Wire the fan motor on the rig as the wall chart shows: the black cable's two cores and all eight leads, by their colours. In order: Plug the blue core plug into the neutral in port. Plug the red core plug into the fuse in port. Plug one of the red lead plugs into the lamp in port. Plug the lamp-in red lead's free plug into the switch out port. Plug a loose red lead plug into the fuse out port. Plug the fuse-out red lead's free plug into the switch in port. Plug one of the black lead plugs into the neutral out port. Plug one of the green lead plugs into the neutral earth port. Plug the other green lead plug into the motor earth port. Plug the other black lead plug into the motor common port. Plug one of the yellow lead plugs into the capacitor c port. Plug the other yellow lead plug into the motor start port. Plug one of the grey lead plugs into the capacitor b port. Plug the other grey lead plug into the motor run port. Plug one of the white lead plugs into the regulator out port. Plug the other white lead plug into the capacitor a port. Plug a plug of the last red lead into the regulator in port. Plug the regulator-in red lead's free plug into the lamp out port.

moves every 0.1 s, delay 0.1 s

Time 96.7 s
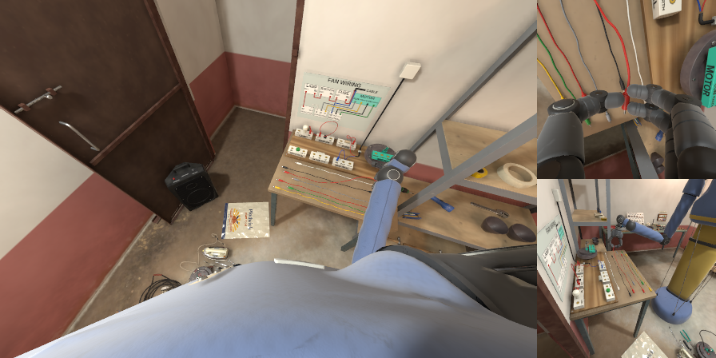C557 R645701381517595525567471568003t500485659i515510660m485512661e579686258

R474478552519523500500
R474482554519522500500
R474487556520521500500
R474492557521521500500
R473497557523521501500e468501530
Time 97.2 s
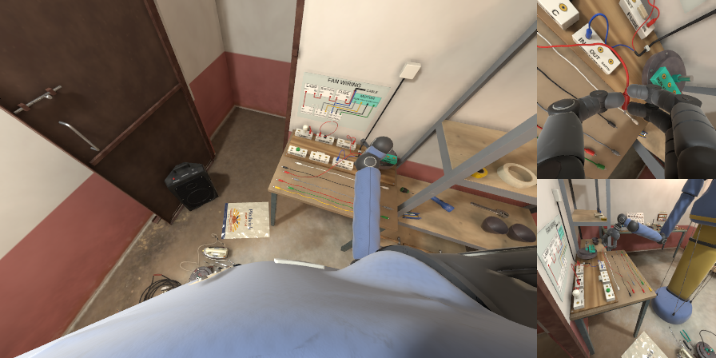C557 R633692410531584545587456523003t500485659i515510660m485512661e587683266

R474499558524521501500e444503534
R475504558525520501500e430502533
R478508556526520500500e434499529
R482514552527520500500e442497525
R487517547528519500500e454494524
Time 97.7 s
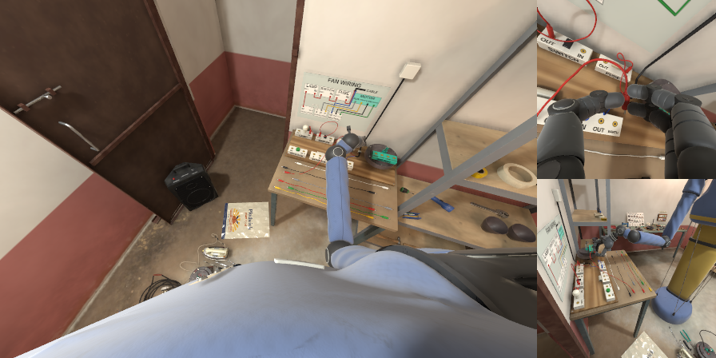C557 R623694441550561562586460470003t500485659i515510660m485512661e559683283

R492519543529518500500e464492524
R495521538530516500500e473489527
R499523533531515499500e480487531
R503524529529513498500
R508524526521509499500
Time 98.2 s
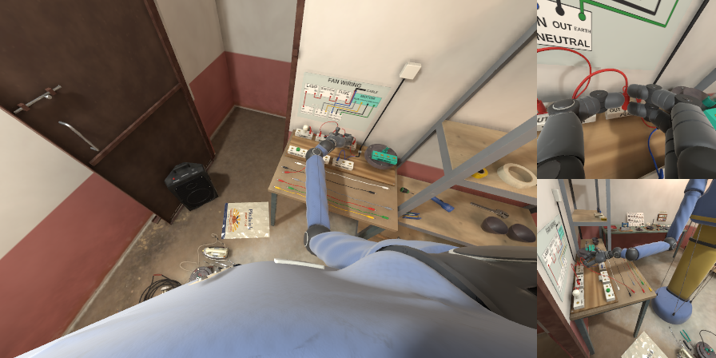C557 R622703461568531566572484433003t500485659i515510660m485512661e547679294

R513523523512504499500
R514517517
R511510510
R505503504
hold
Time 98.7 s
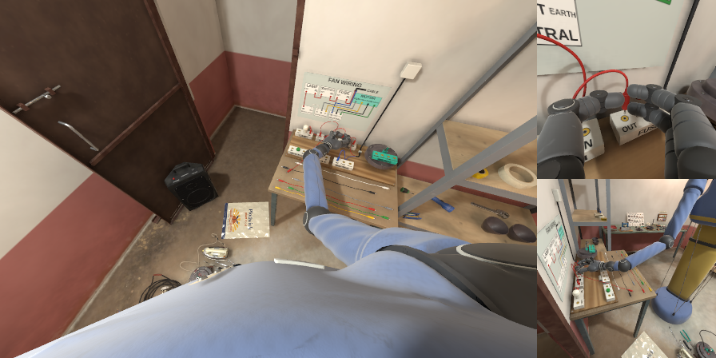C557 R628713472574515565566497425003t500485659i515510660m485512661e548671310

hold
hold
hold
R498502498
R498505497
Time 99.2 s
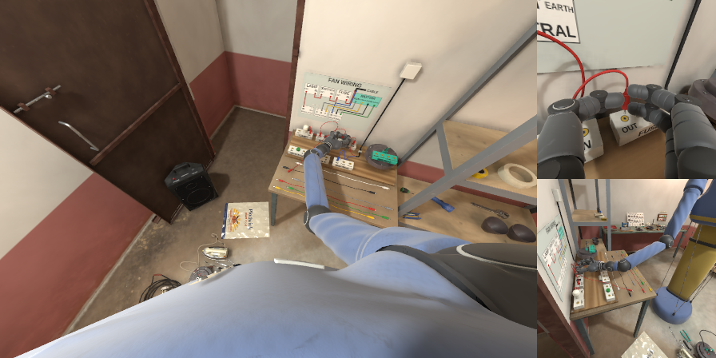C557 R628713472574516565566497425003t500485659i515510660m485512661e549671310

R499506498
R501505500
R501504500
R500502499
hold
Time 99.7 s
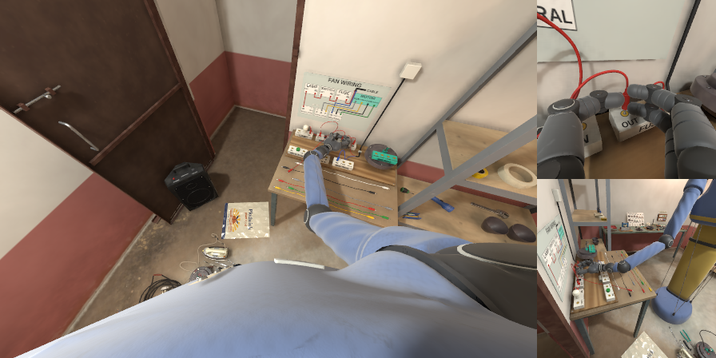C557 R629717472574516565566497425003t500485659i515510660m485512661e549670311

hold
hold
R499499499
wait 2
R499502499
R499505499
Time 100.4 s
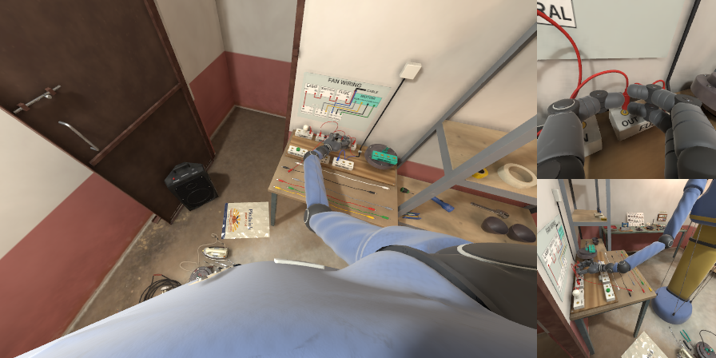C557 R629718472574516565566497425003t500485659i515510660m485512661e549670311

R499504498
hold
hold
hold
hold
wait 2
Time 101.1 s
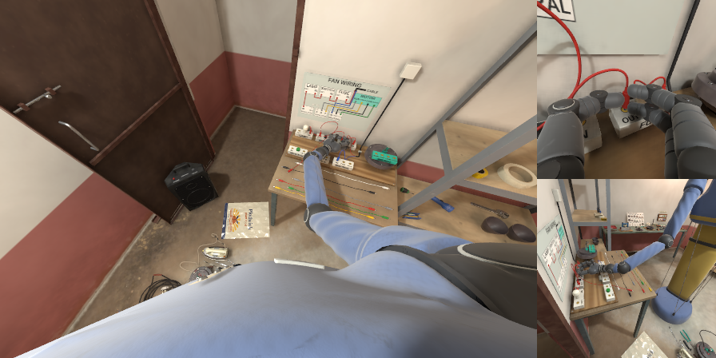C557 R629719472574516565566497425003t500485659i515510660m485512661e549670312

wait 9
Rt500508496m500492496
Rt500505497i500497497m500495497
Rt500499499i500503499m500501499
Rt500495500i500508500m500506500
Rt500494500i500508500m500507499
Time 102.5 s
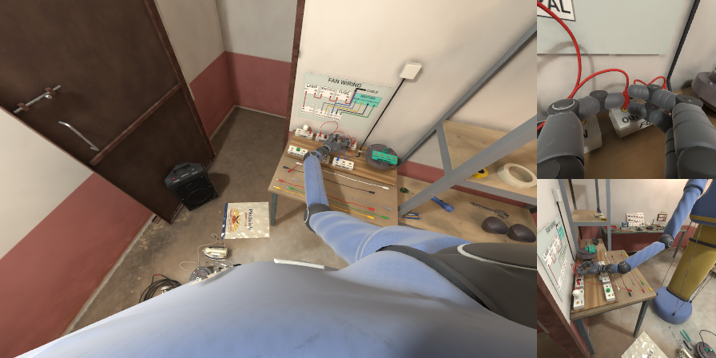C557 R629719472574516565566497425007t500484658i515513659m485514660e549670312

Ri500508501
Rt500498500i500504500m500502500
Ri500501500
R499497499i500499500
R500492500496499496500
R501486501492498492500
